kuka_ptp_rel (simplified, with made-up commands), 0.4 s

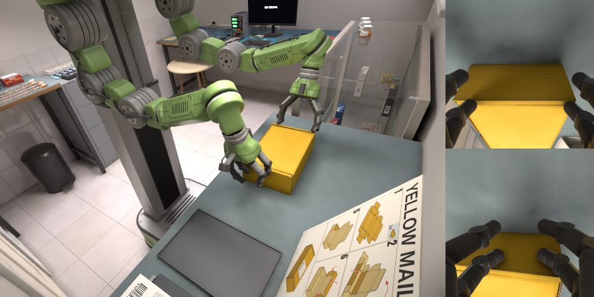R joints 0 -2 62 51 54 -125 -134, 580 -152 59, 17 17 -97, -98 0 -18, 38, tips 18 -27 147, 18 27 146, -18 27 147, -18 -27 147. L joints 3 21 44 43 77 -139 -123, 607 128 80, -1 -38 -92, 100 -2 -1, 110, tips 18 63 147, 18 -63 147, -18 -58 147, -18 60 147. Torso joints 724. Base. Camera 818 -584 544, -48 63 -61, 83 54 -10

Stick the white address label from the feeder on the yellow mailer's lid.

R: PTP_REL {A1 5.05, A2 -8.09, A3 11.24, A4 5.29, A5 -1.08, A6 -0.45, A7 19.57}
R: GRIP(32.6)
R: SET_thumb({thumb_x 0.0, thumb_y 4.2, thumb_z 0.0})
R: SET_index({index_x 0.0, index_y -3.5, index_z -0.3})
R: SET_middle({middle_x 0.0, middle_y -6.2, middle_z -0.6})
R: SET_ring({ring_x 0.0, ring_y 5.0, ring_z -1.1})
L: PTP_REL {A1 -6.84, A2 5.26, A3 1.40, A4 -1.32, A5 -8.47, A6 -1.42, A7 7.91}
L: GRIP(103.6)
L: SET_thumb({thumb_x 0.0, thumb_y -6.6, thumb_z 0.0})
L: SET_index({index_x 0.0, index_y 4.3, index_z 0.1})
L: SET_middle({middle_x 0.0, middle_y 0.3, middle_z -1.2})
L: SET_ring({ring_x 0.0, ring_y -1.0, ring_z -0.8})
SET_base({forward 0.0, left 0.2, turn_left 0.05})
